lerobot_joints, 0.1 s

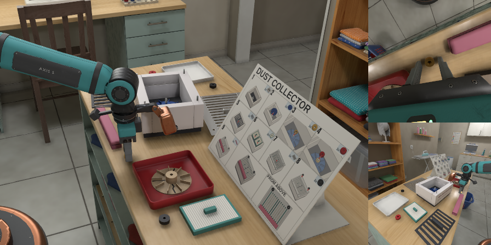R joints 45 -1 110 0 71 -12, 465 -404 17, 0 0 -100, 54 84 0, 40. Camera -144 -1240 775, 60 59 -54, 70 -71 1
{"j1.pos": 45.0, "j2.pos": -1.0, "j3.pos": 109.6, "j4.pos": 0.1, "j5.pos": 71.2, "j6.pos": -12.2, "grip.pos": 37}

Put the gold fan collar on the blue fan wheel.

{"j1.pos": 45.0, "j2.pos": -0.9, "j3.pos": 110.0, "j4.pos": 0.1, "j5.pos": 70.7, "j6.pos": -12.2, "grip.pos": 37}
